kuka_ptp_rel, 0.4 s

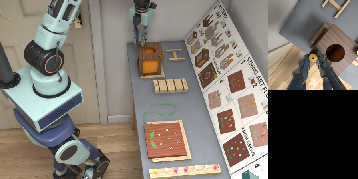R joints -2 34 -3 98 2 48 165, 543 -4 151, 0 -1 -100, 22 -97 1, 27. Torso joints 405. Base. Camera -308 -749 1061, 49 44 -75, 69 -72 3

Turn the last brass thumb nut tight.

PTP_REL {A1 0.32, A2 -0.02, A3 0.45, A4 0.02, A5 -0.39, A6 -0.04, A7 -1.67}
GRIP(33.8)
